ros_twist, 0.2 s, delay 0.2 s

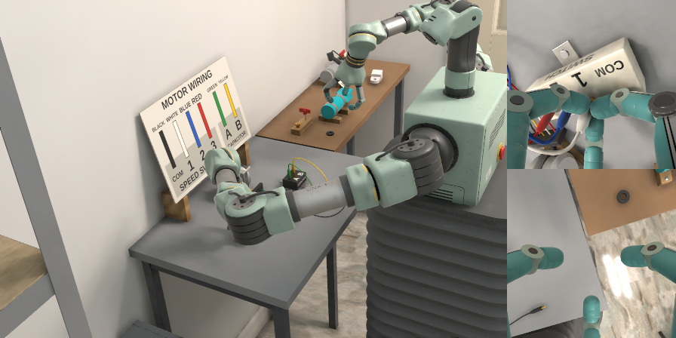R 464 -338 190, 33 -10 -94, -70 -69 -17, 60, tips 0 -37 139, 33 19 140, -33 19 139. L 532 171 38, 1 -28 -96, 0 96 -28, 5, tips 0 8 130, 11 -4 132, -11 -3 132. Base. Camera -302 1339 1076, 48 -71 -52, -86 -51 -9

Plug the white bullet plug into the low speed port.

right_twist: {linear: {x: 0.001, y: 0.002, z: 0.000}, angular: {x: 0.00, y: 0.00, z: 0.00}}
right_gripper: {position: 0.059}
right_thumb: {thumb_x: 0.000, thumb_y: 0.000, thumb_z: 0.000}
right_index: {index_x: 0.000, index_y: 0.000, index_z: 0.000}
right_middle: {middle_x: 0.000, middle_y: 0.000, middle_z: 0.000}
left_twist: {linear: {x: 0.002, y: 0.002, z: 0.010}, angular: {x: 0.45, y: 0.02, z: 0.00}}
left_gripper: {position: 0.012}
left_thumb: {thumb_x: 0.000, thumb_y: 0.011, thumb_z: -0.001}
left_index: {index_x: 0.006, index_y: -0.005, index_z: 0.001}
left_middle: {middle_x: -0.010, middle_y: -0.005, middle_z: 0.000}
cmd_vel: {linear: {x: 0.000, y: 0.000}, angular: {z: 0.00}}
